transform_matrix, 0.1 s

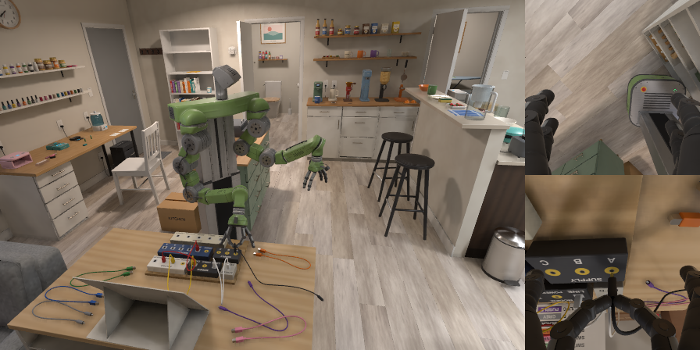R 392 -206 865, 40 -43 -81, 75 67 1, 126, tips 18 -83 142, 18 82 143, -18 8 144, -18 -9 144. L 363 385 990, 0 0 -100, 0 -100 0, 126, tips 18 74 147, 18 -74 147, -18 -74 147, -18 74 147. Base. Camera 1383 -782 1775, -72 55 -43, 62 78 -4
right matrix: -0.536 0.746 0.395 0.392 0.612 0.666 -0.427 -0.206 -0.582 0.013 -0.813 0.865; gripper: 0.126; thumb: 0.018 -0.083 0.142; index: 0.018 0.082 0.143; middle: -0.018 0.008 0.144; ring: -0.018 -0.009 0.144
left matrix: 1.000 -0.001 -0.002 0.363 -0.001 -1.000 0.000 0.385 -0.002 0.000 -1.000 0.990; gripper: 0.126; thumb: 0.018 0.074 0.147; index: 0.018 -0.074 0.147; middle: -0.018 -0.074 0.147; ring: -0.018 0.074 0.147
base: 0.000 0.000 0.000

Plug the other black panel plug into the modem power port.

right matrix: -0.535 0.746 0.395 0.392 0.612 0.665 -0.428 -0.206 -0.582 0.013 -0.813 0.865; thumb: 0.018 -0.083 0.143; index: 0.018 0.082 0.142; middle: -0.018 -0.004 0.139; ring: -0.018 0.004 0.137
left matrix: 1.000 -0.001 -0.001 0.362 -0.001 -1.000 0.000 0.386 -0.001 0.000 -1.000 0.990
